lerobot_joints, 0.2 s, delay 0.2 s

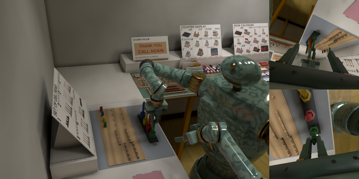R joints 111 60 -88 133 -120 115 140, 395 -229 124, -1 0 -100, -97 24 1, 15. L joints 92 38 -64 130 116 -77 22, 385 -7 196, -2 -71 -71, 100 -2 0, 80. Torso joints 214. Base. Camera 990 510 901, -45 -72 -53, -87 50 5
{"right_j1.pos": 110.7, "right_j2.pos": 59.7, "right_j3.pos": -87.5, "right_j4.pos": 133.1, "right_j5.pos": -119.5, "right_j6.pos": 114.9, "right_j7.pos": 139.9, "right_grip.pos": 14, "left_j1.pos": 91.7, "left_j2.pos": 37.5, "left_j3.pos": -64.4, "left_j4.pos": 130.5, "left_j5.pos": 115.8, "left_j6.pos": -76.7, "left_j7.pos": 22.1, "left_grip.pos": 73, "t1.pos": 213.7, "forward.pos": 0.0, "left.pos": 0.0, "turn_left.pos": 0.0}

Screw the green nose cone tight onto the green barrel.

{"right_j1.pos": 109.4, "right_j2.pos": 59.8, "right_j3.pos": -85.8, "right_j4.pos": 133.3, "right_j5.pos": -120.4, "right_j6.pos": 116.2, "right_j7.pos": 157.3, "right_grip.pos": 9, "left_j1.pos": 91.9, "left_j2.pos": 37.5, "left_j3.pos": -64.3, "left_j4.pos": 130.5, "left_j5.pos": 115.9, "left_j6.pos": -76.8, "left_j7.pos": 22.2, "left_grip.pos": 73, "t1.pos": 212.8, "forward.pos": 0.0, "left.pos": 0.0, "turn_left.pos": 0.0}
